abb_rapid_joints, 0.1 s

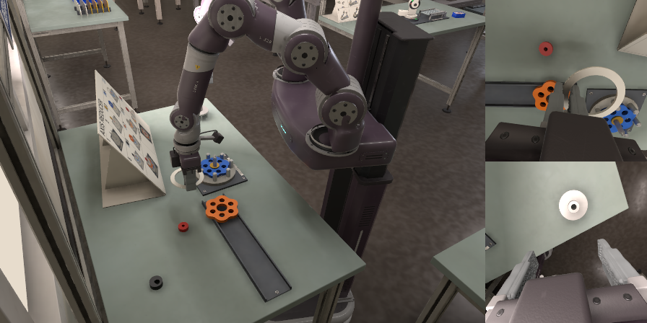R joints 43 19 26 104 0 31 -43, 323 -433 203, 0 0 -100, 0 -100 0, 94. L joints -13 39 16 108 -1 17 24, 418 106 122, 1 1 -100, 17 -99 0, 12. Torso joints 801. Base. Camera 406 889 804, -13 -78 -61, -99 15 2
T_ROB_R: MoveAbsJ [43.0,19.0,26.3,104.0,-0.1,30.9,-42.9], vmax, fine, tool0;
T_ROB_R: g_MoveTo 94.0;
T_ROB_L: MoveAbsJ [-13.2,38.6,15.8,107.9,-1.4,17.1,24.4], vmax, fine, tool0;
T_ROB_L: g_MoveTo 12.3;
Set_torso [801.4];
Set_base [0.0,0.0,0.0];

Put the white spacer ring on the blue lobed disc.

T_ROB_R: MoveAbsJ [43.0,19.0,26.3,104.0,0.0,30.9,-43.0], vmax, fine, tool0;
T_ROB_L: MoveAbsJ [-21.1,36.5,17.1,110.8,-0.1,15.3,35.0], vmax, fine, tool0;
T_ROB_L: g_MoveTo 0.0;
